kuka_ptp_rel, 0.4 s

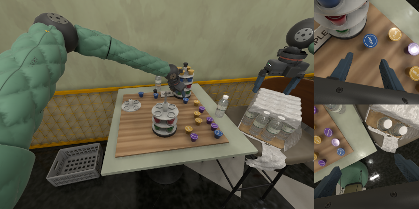R joints 101 68 -83 114 -80 104 -132, 670 -399 301, 0 0 -100, 0 -100 0, 110. L joints 112 21 -126 92 98 -35 25, 905 -44 116, 36 -35 -86, -69 -72 0, 55. Torso joints 541. Base. Camera 150 9 566, 80 11 -59, 14 -99 0

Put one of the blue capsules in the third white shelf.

R: PTP_REL {A1 0.10, A2 -0.15, A3 0.03, A4 0.05, A5 0.05, A6 0.12, A7 0.21}
L: PTP_REL {A1 -2.71, A2 -6.38, A3 -0.47, A4 -7.80, A5 0.72, A6 -1.90, A7 5.48}
